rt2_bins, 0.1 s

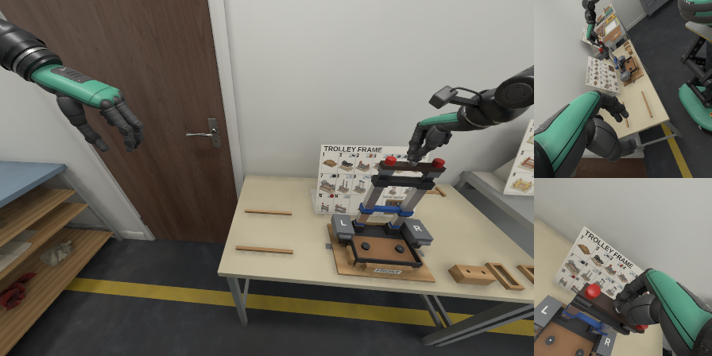R 548 -344 1128, 1 0 -100, 100 -1 1, 0, tips 15 49 122, 24 49 125, 5 49 123, -10 41 58, -22 40 52. L 406 336 1211, 0 0 -100, -17 99 0, 38, tips 15 -20 125, 24 -73 125, 7 -74 126, -10 -40 66, -21 -39 60. Base. Head 5 35. Camera 114 9 1376, 78 7 -62, 9 -100 0

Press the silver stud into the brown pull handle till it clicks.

0 128 128 130 128 128 128 255 128 128 128 128 128 128 128 128 128 128 128 128 128 128 128 128 128 128 128 128 128 153 128 128 128 128 128 128 128 128 128 128 128 128 128 128 128 128 128 128 128 128
